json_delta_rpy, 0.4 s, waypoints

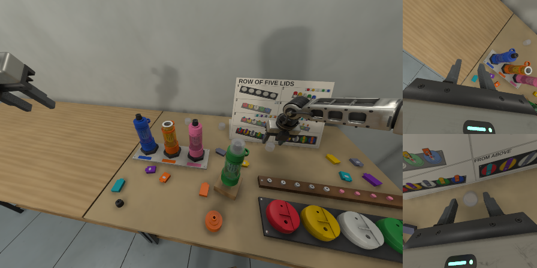R 538 -371 848, 25 -7 -97, -26 -97 0, 60. L 459 365 1112, 49 9 -87, 18 -98 0, 39. Base. Head -5 40. Camera 124 -8 1268, 76 -7 -64, -9 -100 0

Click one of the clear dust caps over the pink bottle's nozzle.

{"right": {"position": {"x": -1.0, "y": -0.2, "z": -27.3}, "rotation": {"roll": 0.0, "pitch": -0.1, "yaw": 0.0}}, "left": {"position": {"x": -0.1, "y": 0.1, "z": -0.1}}}
